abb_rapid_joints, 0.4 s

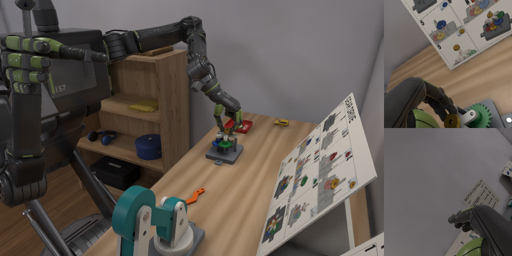R joints 40 10 -6 132 -17 -79 92, 538 -247 428, 95 32 -2, 32 -92 23, 96, tips 15 -12 123, 21 106 124, 4 106 125, -13 107 122, -28 104 102. L joints 109 56 -123 114 54 -65 90, 508 281 99, 0 1 -100, -94 -34 0, 16, tips 16 -32 124, 24 -62 125, 5 -62 125, -10 -43 56, -22 -42 51. Torso joints 381. Base. Camera 878 -458 491, -52 74 -43, 82 57 -1
T_ROB_R: MoveAbsJ [40.2,10.2,-5.9,132.3,-16.8,-78.6,91.9], vmax, fine, tool0;
T_ROB_R: g_MoveTo 96.0;
T_ROB_R: Set_thumb [15.0,-12.0,123.1];
T_ROB_R: Set_index [21.1,105.7,124.2];
T_ROB_R: Set_middle [3.9,106.2,125.3];
T_ROB_R: Set_ring [-12.5,106.7,121.6];
T_ROB_R: Set_little [-28.1,104.4,102.2];
T_ROB_L: MoveAbsJ [109.5,55.6,-123.1,114.0,53.5,-65.3,89.8], vmax, fine, tool0;
T_ROB_L: g_MoveTo 15.5;
T_ROB_L: Set_thumb [16.1,-31.5,123.7];
T_ROB_L: Set_index [24.0,-62.4,125.1];
T_ROB_L: Set_middle [5.5,-61.7,125.4];
T_ROB_L: Set_ring [-10.3,-42.9,56.1];
T_ROB_L: Set_little [-21.6,-41.7,50.7];
Set_torso [381.0];
Set_base [0.0,0.0,0.0];

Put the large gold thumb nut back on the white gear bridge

T_ROB_R: MoveAbsJ [40.3,10.2,-5.9,132.4,-16.8,-78.8,91.9], vmax, fine, tool0;
T_ROB_L: MoveAbsJ [110.2,64.8,-123.5,109.1,71.8,-40.6,36.0], vmax, fine, tool0;
T_ROB_L: g_MoveTo 0.8;
T_ROB_L: Set_thumb [17.1,-58.6,112.6];
T_ROB_L: Set_index [21.1,-45.7,119.1];
T_ROB_L: Set_middle [5.5,-47.7,119.4];
T_ROB_L: Set_ring [-10.5,-43.1,55.5];
T_ROB_L: Set_little [-21.2,-41.7,50.5];
